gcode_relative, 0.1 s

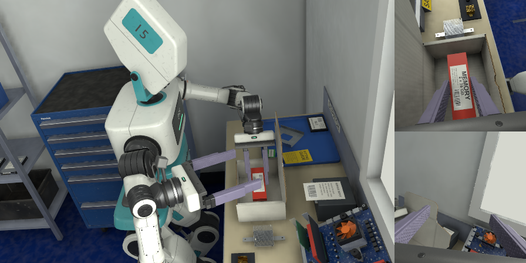R 358 -345 334, 91 42 -7, 42 -91 4, 128. L 391 -119 73, 0 -50 -87, -100 0 0, 44. Base. Camera 400 -1040 946, -16 81 -57, 98 7 -17

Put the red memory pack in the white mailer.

T2 G91 G1 X0.1 Y-0.1 Z-12.8 A0.0 B0.0 C0.0 S40.7
